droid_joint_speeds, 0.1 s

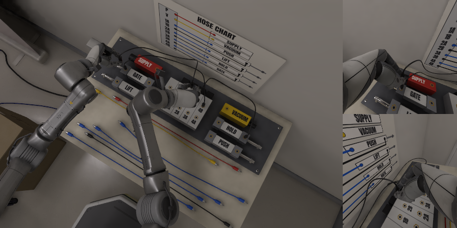R joints 66 -4 -40 44 -10 -88 138, 854 0 140, 62 13 -78, 20 -98 -1, 1, tips 16 38 135, 18 62 135, 7 49 67, -11 46 61. L joints 35 26 -10 90 17 -69 73, 806 302 138, 40 -49 -78, -77 -63 0, 1, tips 17 -38 134, 17 -62 136, 7 -49 68, -11 -46 60. Torso joints 790. Base. Camera 529 -104 1087, 20 12 -97, 51 -86 0

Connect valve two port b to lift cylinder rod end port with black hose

[-0.18, 0.06, -0.41, 0.17, 0.11, -0.08, 0.39, 1.00, 0.000, 0.000, 0.000, 0.000, 0.000, 0.000, 0.000, 0.000, 0.000, 0.000, 0.000, 0.000, -0.54, -0.12, 0.02, 0.52, -0.29, 0.08, 0.15, 1.00, 0.000, -0.017, -0.010, 0.000, 0.015, -0.010, 0.000, 0.000, 0.000, 0.000, 0.000, 0.000, 0.002, 0.000, 0.000, 0.00]
